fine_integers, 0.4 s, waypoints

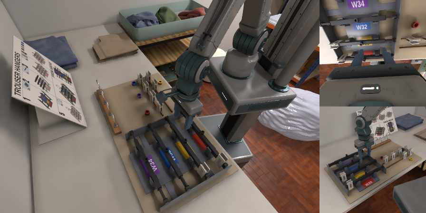R 433 283 157, -1 2 -100, 29 -96 -2, 55. Base. Camera 602 630 647, -16 -64 -75, -98 20 4
43255,28279,15697,-30830,-4629,56,5489,0,0,0

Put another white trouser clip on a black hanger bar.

47078,12252,13782,-31048,-4683,-41,4841,-1,0,-1
